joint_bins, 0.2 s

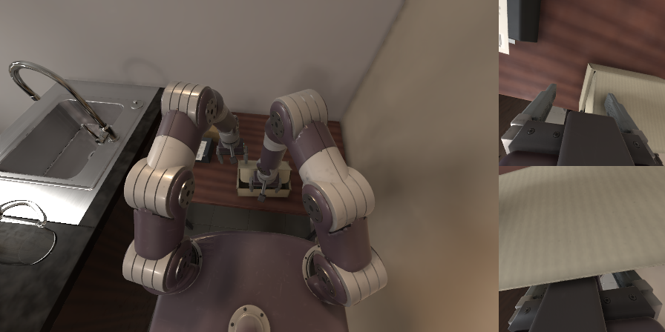R joints -26 43 14 114 -27 4 53, 379 -39 868, 9 0 -100, 1 -100 0, 94. L joints -12 40 19 89 2 29 13, 485 96 918, 3 -2 -100, 4 -100 2, 94. Torso joints 757. Base. Head 3 57. Camera 8 5 1619, 54 3 -84, 5 -100 0

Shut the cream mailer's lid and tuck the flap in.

126 122 128 134 117 127 142 255 127 130 132 130 128 119 128 255 129 128 128 128 128 128
